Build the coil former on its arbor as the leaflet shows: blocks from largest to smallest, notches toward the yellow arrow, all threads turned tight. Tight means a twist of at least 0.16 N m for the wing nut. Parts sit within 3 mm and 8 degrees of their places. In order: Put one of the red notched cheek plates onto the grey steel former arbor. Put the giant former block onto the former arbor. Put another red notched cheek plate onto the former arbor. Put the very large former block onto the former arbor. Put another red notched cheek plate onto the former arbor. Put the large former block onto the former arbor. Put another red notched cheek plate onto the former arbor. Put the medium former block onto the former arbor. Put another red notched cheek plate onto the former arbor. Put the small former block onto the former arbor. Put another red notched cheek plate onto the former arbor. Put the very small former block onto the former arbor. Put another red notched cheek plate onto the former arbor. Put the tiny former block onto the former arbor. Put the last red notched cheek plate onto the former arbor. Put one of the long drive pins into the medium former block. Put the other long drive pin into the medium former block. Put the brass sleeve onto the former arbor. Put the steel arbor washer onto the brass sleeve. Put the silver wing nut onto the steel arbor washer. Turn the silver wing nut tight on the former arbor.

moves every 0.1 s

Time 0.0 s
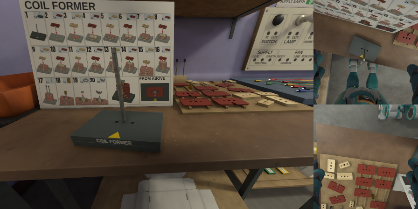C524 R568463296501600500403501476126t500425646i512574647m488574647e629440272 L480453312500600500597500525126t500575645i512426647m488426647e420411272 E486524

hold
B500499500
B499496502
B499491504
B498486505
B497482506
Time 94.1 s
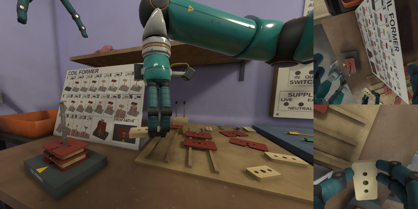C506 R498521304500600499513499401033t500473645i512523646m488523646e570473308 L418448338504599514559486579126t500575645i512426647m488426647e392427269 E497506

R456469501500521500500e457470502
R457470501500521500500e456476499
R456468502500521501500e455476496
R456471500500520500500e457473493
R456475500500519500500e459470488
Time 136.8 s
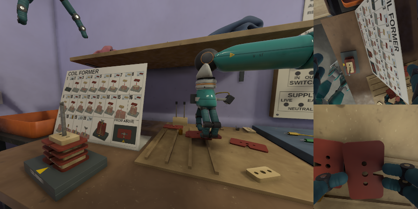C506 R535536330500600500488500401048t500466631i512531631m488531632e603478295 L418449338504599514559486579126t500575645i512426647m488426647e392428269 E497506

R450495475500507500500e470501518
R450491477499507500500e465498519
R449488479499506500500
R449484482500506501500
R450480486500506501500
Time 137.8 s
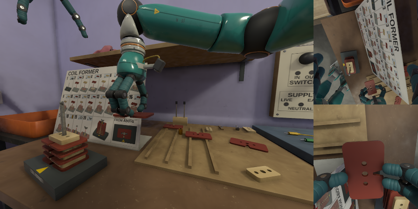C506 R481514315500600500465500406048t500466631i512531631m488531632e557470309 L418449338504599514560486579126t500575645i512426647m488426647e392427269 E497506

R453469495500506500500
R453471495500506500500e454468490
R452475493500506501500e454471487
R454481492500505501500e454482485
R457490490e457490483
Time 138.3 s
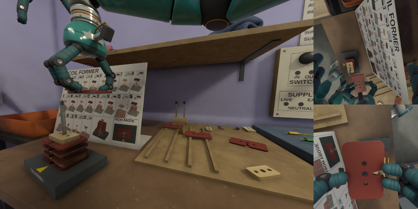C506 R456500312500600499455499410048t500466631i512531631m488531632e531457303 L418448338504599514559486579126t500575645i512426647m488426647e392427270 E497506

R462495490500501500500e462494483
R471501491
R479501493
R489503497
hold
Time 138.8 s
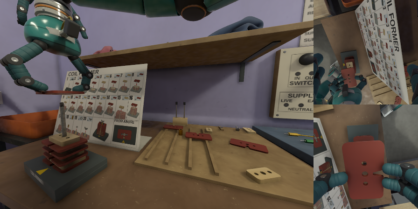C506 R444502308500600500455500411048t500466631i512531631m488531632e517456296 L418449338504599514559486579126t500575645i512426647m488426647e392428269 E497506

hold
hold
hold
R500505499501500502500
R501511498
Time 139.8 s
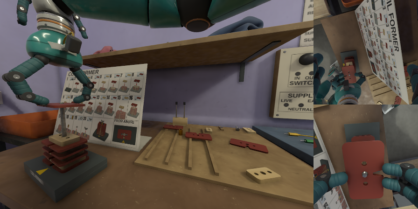C506 R444509308498600500454499411048t500466631i512531631m488531632e519460298 L418449338504599514559486579126t500575645i512426647m488426647e392428269 E497506

R500507499
R500504500
hold
R500500500t500505499i500495498m500497499
hold
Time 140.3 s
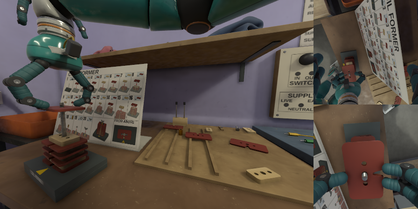C506 R444510308498600500454499411048t500466631i512530631m488530632e519461299 L418449338504599514559486579126t500575645i512426647m488426647e392428269 E497506

R500501500t500504499i500496498m500498499
R500507500
R500514500i500497499
R500520500t500503499
R500524500
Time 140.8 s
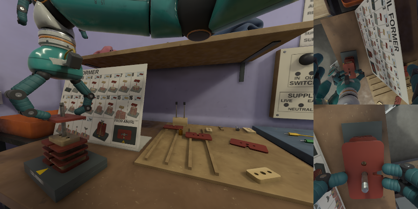C506 R444517308498600500455499411048t500465632i512530631m488530631e519464299 L418449338504599514559486579126t500575645i512426647m488426647e392428269 E497506

R500525500
R500522500
R500516500
R500510500i500498499m500499500
Rt500501500i500499500
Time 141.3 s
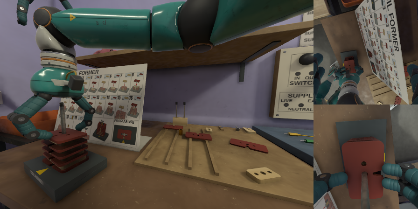C506 R444526308498600500455499411048t500466632i512530631m488530631e520470300 L418449338504599514559486579126t500575645i512426647m488426647e392428269 E497506

R500501500t500499501i500501500m500501500
Rt500498502i500502500m500502500
Rt500496505i500504503m500504502
Rt500496506i500505505m500505504
Rt500493508i500504507m500504507
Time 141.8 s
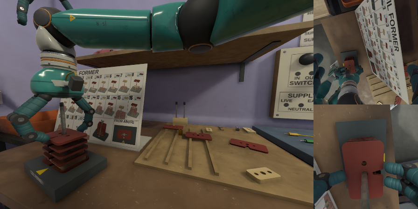C506 R444526308498600500455499411057t500461637i512535635m488535634e520470300 L418449338504599514559486579126t500575645i512426647m488426647e392428269 E497506

Rt500496505i500504506m500504506
Rt500498501i500504505m500504505
Rt500501499
Ri500501501
Rt500502499
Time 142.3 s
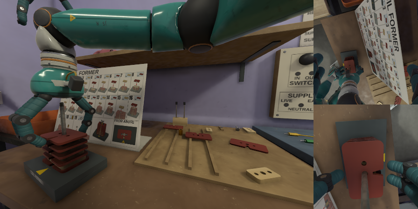C506 R444526308498600500455499411064t500458640i512540641m488540640e520470300 L418449338504599514559486579126t500575645i512426647m488426647e392428269 E497506

Rt500501499
hold
R500499500
R500495500
R500490500
R500487500
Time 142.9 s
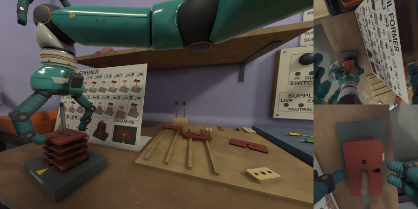C506 R444525308498600500455499411063t500459639i512540640m488540640e520469300 L418449338504599514559486579126t500575645i512426647m488426647e392428269 E497506

R500488500
R500493500
hold
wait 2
Rt500498501i500502501m500501501
Rt500490505i500509504m500508504
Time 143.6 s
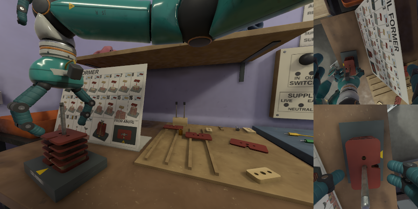C506 R444521308498600500455499411066t500458640i512541641m488541641e520467300 L418449338504599514559486579126t500575645i512426647m488426647e392428269 E497506

Rt500478508i500519507m500519507
Rt500472505i500527505m500527505
Rt500478501i500524502m500524502
Rt500488499
Rt500495499m500506499
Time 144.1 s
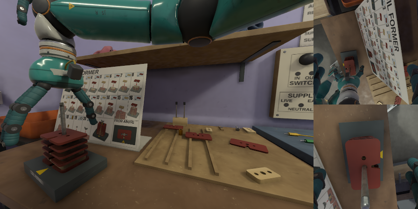C506 R444521308498600500455499411126t500427646i512573647m488573647e520467300 L418449338504599514559486579126t500575645i512426647m488426647e392428269 E497506

Rt500497500
Rm500501500
R504498498t500505500i500495500m500495500
R511496495
R524494491m500495500
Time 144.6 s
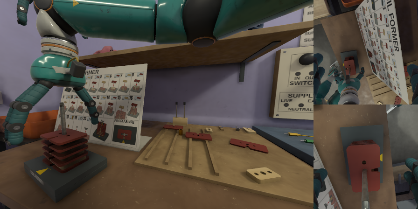C506 R447520306498600500455499411122t500430646i512569647m488569647e522466301 L418449338504599514559486579126t500575645i512426647m488426647e392428269 E497506

R538493487t500503499i500496499m500496499
R548496488500501500500t500503500i500496500m500495500
R553502493500502500500t500503500i500496500m500495500
R555507499500503499500t500503500i500495500m500495500
R555510503499503499500t500503500m500495500
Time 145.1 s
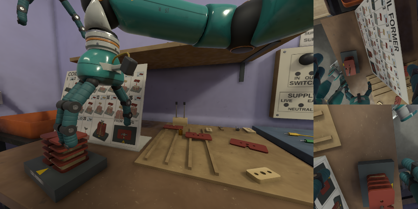C506 R474520302497600501452500412110t500435646i512562647m488561647e547467308 L418449338504599514560486579126t500575645i512426647m488426647e392428269 E497506

R555512505499504499500t500503500i500496500m500495500
R555513505500504499500t500503500i500496500m500495500
R554513505500503499500t500503500i500495500m500495500
R554513505500503500500t500503500m500495500
R554512505499503500500t500504500i500495500m500495500
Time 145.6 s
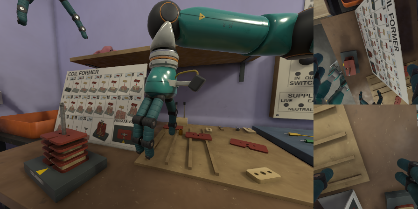C506 R501527304497600501447499415100t500439646i512557647m488555646e578471306 L418449338504599514559486579126t500575645i512426647m488426647e392428269 E497506

R554512506499503499500t500504500i500495500m500495500
R554512506500504499500t500504500i500495500m500495500e550500478
R554513506500504499500t500504500i500495500m500495500e549497474
R554512507500503499500t500504500i500495500m500495500e547496470
R554510511500503500500t500504500i500495500m500495500
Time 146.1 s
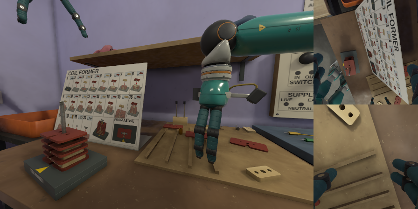C506 R533533308498600500441499419085t500446646i512549647m488547646e605470293 L418448338504599514560486579126t500575645i512426647m488426647e392427269 E497506

R553509514500506500500t500504500i500495500m500495500
R551508519500510500500t500504500i500495500m500495500
R549506523500515499500t500504500i500495500m500495500
R548505527499522499500t500505500i500495500m500495500
R546503531499527499500t500505500i500495500m500495500
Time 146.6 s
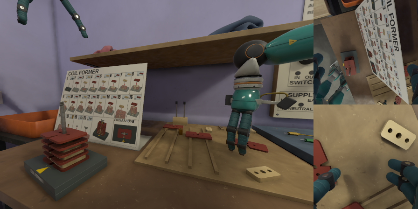C506 R561537320498600500421498439072t500452646i512542647m488540646e621468277 L418449338504599514559486579126t500575645i512426647m488426647e392428269 E497506

R544502535500529499500t500504500i500495500m500495500
R542501537500529499500t500504500i500495500m500495500e503496497
R541500538500528499500t500504500i500495500m500495500
R540499539500527499500t500504500i500495500m500495500
R540500539500527500500t500505500i500495500m500495500
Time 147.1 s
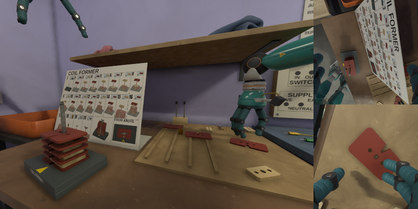C506 R584537340499600500401499488059t500458646i512535647m488533646e622468276 L418448338504599514559486579126t500575645i512426647m488426647e392427269 E497506

R539500538500528500500t500505500i500495500m500495500
R540500539500528499500t500505500i500495500m500495500
R537500539500525499500t500505500i500495500m500495500
R534500539500521499500t500505500i500495500m500495500
R527499534501514499500t500505500i500495500m500495500
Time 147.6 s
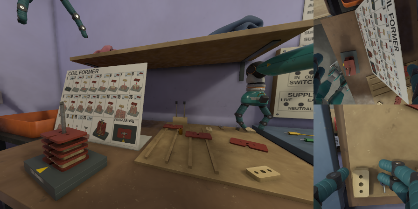C506 R604536361499600499406499533044t500466646i512528647m488525646e614472285 L418448338504599514559486579126t500575645i512426647m488426647e392427269 E497506

R517498526501506499500t500506500i500495500m500495500
R509498516t500506500i500495500m500495500
Rt500506500i500495500m500495500
Rt500506500i500495500m500495500
Rt500506500i500495500m500495500
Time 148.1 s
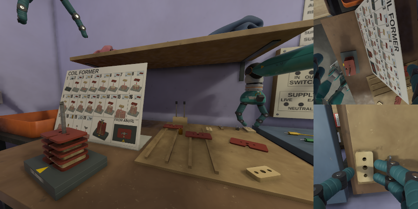C506 R608535366500600500407500536028t500474646i512520647m488518646e607474291 L418448338504599514560486579126t500575645i512426647m488426647e392427269 E497506

Rt500506500i500495500m500495500
Rt500506500i500495500m500495500
Rt500506500i500495500m500495500
Rt500506500i500495500m500495500
Rt500506500i500495500
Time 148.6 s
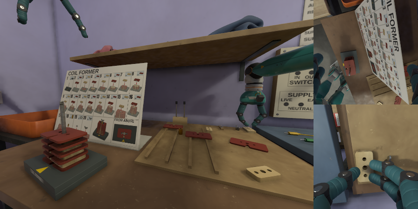C506 R608536366500600500407500536012t500484646i512513647m488511647e607474291 L418448338504599514559486579126t500575645i512426647m488426647e392427269 E497506

Rt500506500m500498500
R500501500t500505498i500497499m500497499
R501505500t500502499m500499500
R501509500t500501500i500499500m500501500
R501511500
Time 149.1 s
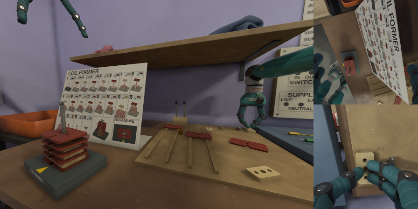C506 R608538366500600500406500535004t500489645i512510646m488510646e607475291 L418448338504599514559486579126t500575645i512426647m488426647e392427269 E497506

R501510500m500501500
R500506500
hold
R498505497
R495504493
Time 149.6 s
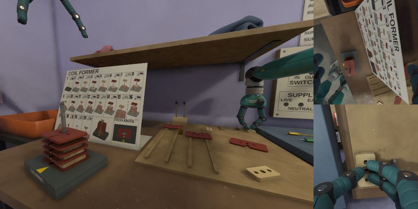C506 R608539366500600501407500536003t500490645i512509646m488510646e608475291 L418449338504599514559486579126t500575645i512426647m488426647e392428269 E497506

R493504489i500501500
R492504487t500498501
R492504486
R492504486t500497502
R492503486
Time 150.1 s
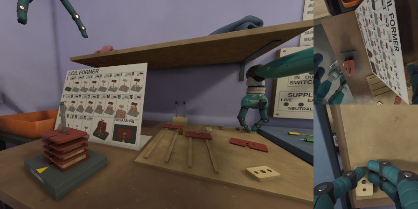C506 R604539360500600501406500535003t500490645i512510646m488510646e614474286 L418449338504599514559486579126t500575645i512426647m488426647e392428269 E497506

R491503486
R492504487
R493504488t500497501
R496504491
Rt500494501i500502500m500503500
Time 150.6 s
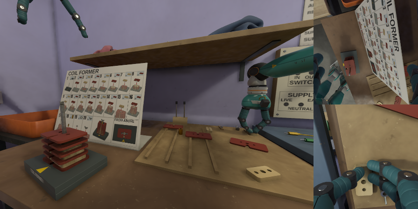C506 R600539354500600501406500535004t500489645i512510646m488510646e618472282 L418448338504599514559486579126t500575645i512426647m488426647e392428269 E497506

R500499499t500484501i500511500m500511500
R501493500t500476500i500518500m500518500
R501488502t500477499
R501486504t500492499
R501491504t500502500
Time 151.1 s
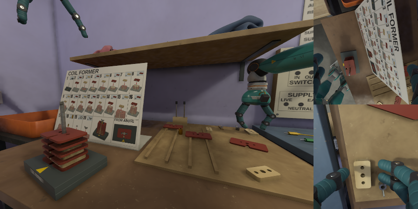C506 R601535355500600500406500535045t500465645i512527646m488527646e617471282 L418448338504599514559486579126t500575645i512426647m488426647e392427269 E497506

hold
hold
hold
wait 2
Re500506501
Re501511499
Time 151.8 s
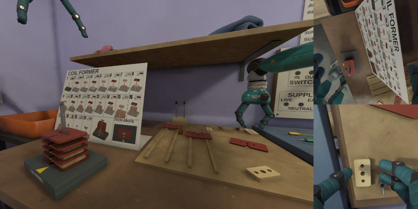C506 R601534356500600501406500535041t500470645i512528646m488528646e617472282 L418448338504599514560486579126t500575645i512426647m488426647e392427269 E497506

Re501512499
R500500500e500512500
Re500509499
hold
hold
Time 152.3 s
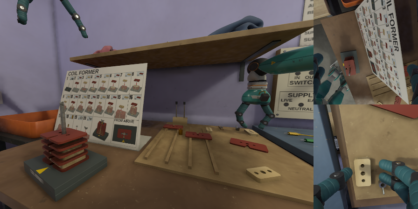C506 R601535356500600500407500536041t500470645i512528646m488528646e617477282 L418449338504599514560486579126t500575645i512426647m488426647e392428269 E497506

hold
R500500500
hold
R501503500
R503508501
R504512501500501500500
R504514501
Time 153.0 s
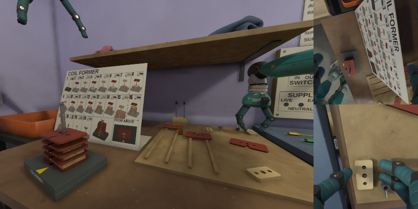C506 R602538356500600500407500536041t500470645i512528646m488528646e617478282 L418449338504599514559486579126t500575645i512426647m488426647e392428269 E497506

R504514501500501500500
R502512501
R501507500
hold
R500501500
Rt500504500i500496500m500497500
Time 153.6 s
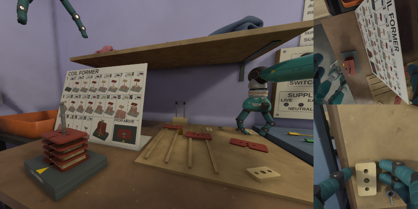C506 R603542356500600500407499537041t500470645i512529646m488528646e617480282 L418449338504599514559486579126t500575645i512426647m488426647e392428269 E497506

Rt500505500m500496500
Rt500505500i500496500
Rt500505500i500496500m500496500
Rt500505500i500496500m500496500
Rt500500499i500496501
